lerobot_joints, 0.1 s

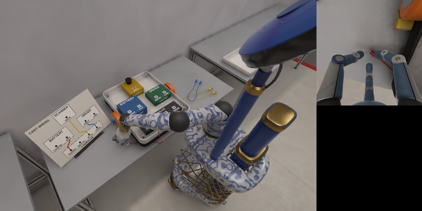R joints 93 -64 129 85 64 46 129, 401 490 797, 17 19 -97, -37 -90 -24, 31, tips 0 -24 147, 20 11 146, -20 12 147. Torso joints 504. Base. Camera -183 661 1824, 50 -41 -76, -63 -78 1
{"j1.pos": 92.6, "j2.pos": -63.8, "j3.pos": 128.7, "j4.pos": 85.5, "j5.pos": 64.4, "j6.pos": 45.7, "j7.pos": 128.6, "grip.pos": 22, "thumb_x.pos": 0.0, "thumb_y.pos": -23.6, "thumb_z.pos": 146.7, "index_x.pos": 20.4, "index_y.pos": 11.4, "index_z.pos": 146.3, "middle_x.pos": -20.4, "middle_y.pos": 11.9, "middle_z.pos": 147.0, "t1.pos": 504.1, "forward.pos": 0.0, "left.pos": 0.0, "turn_left.pos": 0.0}

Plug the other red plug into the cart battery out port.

{"j1.pos": 92.8, "j2.pos": -63.8, "j3.pos": 129.0, "j4.pos": 85.7, "j5.pos": 64.8, "j6.pos": 45.4, "j7.pos": 128.4, "grip.pos": 22, "thumb_x.pos": 0.0, "thumb_y.pos": -23.7, "thumb_z.pos": 146.7, "index_x.pos": 20.7, "index_y.pos": 11.5, "index_z.pos": 146.4, "middle_x.pos": -20.7, "middle_y.pos": 12.1, "middle_z.pos": 147.1, "t1.pos": 504.1, "forward.pos": 0.0, "left.pos": 0.0, "turn_left.pos": 0.0}
